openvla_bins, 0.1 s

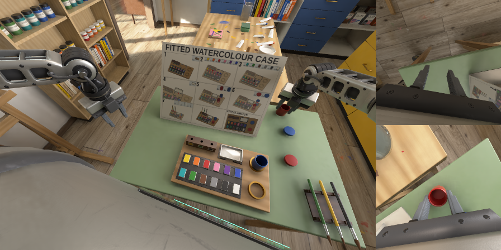R 430 -74 620, 12 41 91, 82 48 -32, 40. L -249 -23 495, 0 56 83, 64 -64 43, 44. Base. Head 20 56. Camera 509, 0 -56 -83

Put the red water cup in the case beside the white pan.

127 128 127 128 128 128 70 128 128 128 128 128 128 102 128 128 128 128 128
